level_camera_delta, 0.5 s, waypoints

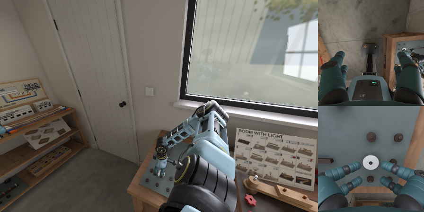R 17 669 426, 0 100 0, -35 0 -94, 36, tips 18 -26 111, 19 26 111, -19 26 111, -19 -26 111. L -342 122 105, 0 100 0, 46 0 89, 112, tips 19 66 131, 19 -66 131, -19 -66 131, -19 66 131. Base. Camera 1524, 0 44 90, 100 0 0

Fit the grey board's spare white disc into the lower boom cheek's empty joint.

R498546502500500500500t500500500i500501501m500500500r500499501 L500500500
